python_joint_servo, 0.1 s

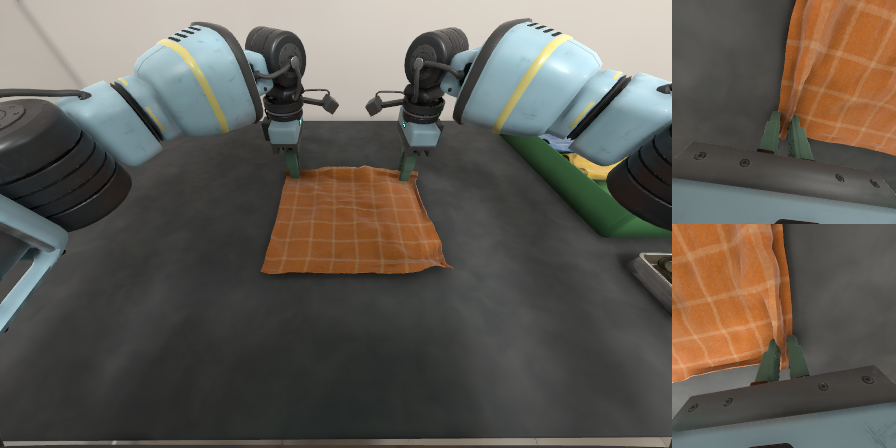R joints 136 20 -92 62 -83 94 -48, 665 -150 14, 0 1 -100, 100 0 0, 13. L joints 134 10 -87 52 -88 96 -47, 674 93 14, 0 0 -100, -100 0 0, 12. Torso joints 217. Base. Head 0 49. Camera 249 0 312, 66 0 -75, 0 -100 0
right.servo_j([2.378, 0.341, -1.612, 1.075, -1.452, 1.635, -0.840])
right.gripper.move(0.013)
left.servo_j([2.333, 0.169, -1.518, 0.909, -1.537, 1.681, -0.823])
left.gripper.move(0.012)
torso.move(0.217)
base.move(0.000, 0.000, 0.000)
head.move(0.001, 0.849)

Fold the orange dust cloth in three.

right.servo_j([2.374, 0.347, -1.612, 1.085, -1.449, 1.637, -0.836])
right.gripper.move(0.007)
left.servo_j([2.328, 0.173, -1.518, 0.919, -1.533, 1.683, -0.816])
left.gripper.move(0.006)
head.move(0.001, 0.847)
